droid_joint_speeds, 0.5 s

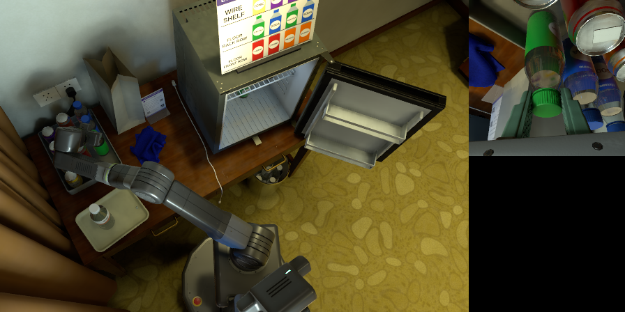R joints -65 61 43 -31 73 90, 516 578 928, 48 -14 -86, 28 96 0, 30. Torso joints 399. Base. Camera -166 204 2343, 38 -10 -92, -6 -99 9

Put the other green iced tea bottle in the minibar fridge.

[0.00, -0.08, -0.07, 0.02, 0.13, -0.10, 0.79, 0.000, 0.000, 0.000, 0.000]
